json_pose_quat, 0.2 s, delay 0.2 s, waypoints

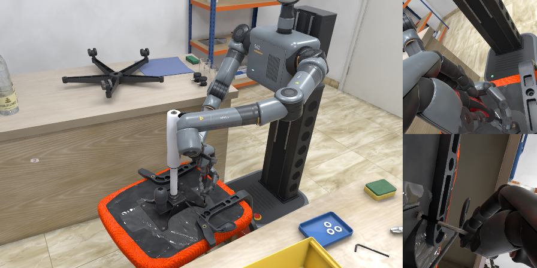R 566 218 696, 68 52 -51, -61 80 0, 0, tips 17 44 123, 24 53 125, 6 47 125, -13 54 120. L 570 231 827, -5 -7 -100, 83 55 -8, 24, tips 20 -28 123, 25 -66 124, 6 -70 124, -14 -43 56. Camera 1092 1025 1584, -45 -71 -54, -86 51 3
{"right": {"position": [0.566, 0.218, 0.696], "rotation": [0.469, -0.278, 0.823, 0.159], "gripper": 0.000, "thumb": [0.017, 0.044, 0.123], "index": [0.024, 0.053, 0.125], "middle": [0.006, 0.047, 0.125], "ring": [-0.013, 0.054, 0.120]}, "left": {"position": [0.570, 0.231, 0.827], "rotation": [0.005, -0.472, -0.880, 0.045], "gripper": 0.024, "thumb": [0.020, -0.028, 0.123], "index": [0.025, -0.066, 0.124], "middle": [0.006, -0.070, 0.124], "ring": [-0.014, -0.043, 0.056]}}

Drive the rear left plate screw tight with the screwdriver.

{"right": {"position": [0.564, 0.218, 0.696], "rotation": [0.468, -0.279, 0.823, 0.160], "thumb": [0.018, 0.058, 0.118], "index": [0.023, 0.043, 0.121], "middle": [0.006, 0.044, 0.123]}, "left": {"position": [0.569, 0.231, 0.827], "rotation": [0.024, -0.060, -0.997, 0.035], "gripper": 0.047, "thumb": [0.018, -0.016, 0.123], "index": [0.027, -0.080, 0.124], "middle": [0.006, -0.080, 0.124], "ring": [-0.014, -0.040, 0.063]}}
